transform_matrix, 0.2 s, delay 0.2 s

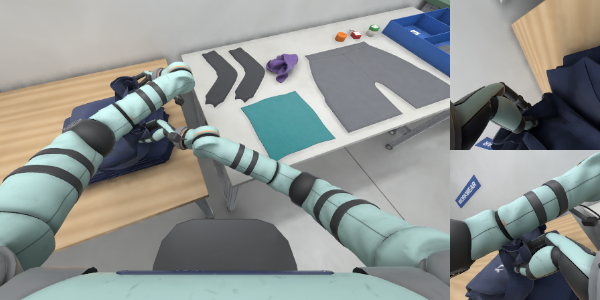R 404 245 925, -32 92 -25, 94 33 1, 2, tips 13 30 105, 21 46 104, 3 44 108. L 604 322 926, -34 89 -32, -93 -36 0, 4, tips 14 -23 105, 20 -39 105, 2 -41 106. Base. Head 0 53. Camera 142 1 1329, 48 0 -88, 0 -100 0
right matrix: -0.093 0.944 -0.316 0.404 0.230 0.330 0.916 0.245 0.969 0.012 -0.248 0.925; gripper: 0.002; thumb: 0.013 0.030 0.105; index: 0.021 0.046 0.104; middle: 0.003 0.044 0.108
left matrix: 0.114 -0.933 -0.341 0.604 -0.295 -0.360 0.885 0.322 -0.949 0.000 -0.316 0.926; gripper: 0.004; thumb: 0.014 -0.023 0.105; index: 0.020 -0.039 0.105; middle: 0.002 -0.041 0.106
base: 0.000 0.000 0.000
head: 0.000 0.920

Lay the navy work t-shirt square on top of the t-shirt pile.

right matrix: -0.051 0.945 -0.324 0.406 0.135 0.328 0.935 0.239 0.989 0.004 -0.145 0.915; gripper: 0.000; thumb: 0.016 0.063 0.088; index: 0.016 0.031 0.096; middle: 0.004 0.028 0.099
left matrix: 0.072 -0.933 -0.354 0.606 -0.172 -0.361 0.916 0.315 -0.982 -0.005 -0.187 0.916; gripper: 0.000; thumb: 0.014 -0.043 0.099; index: 0.017 -0.030 0.100; middle: 0.004 -0.035 0.102
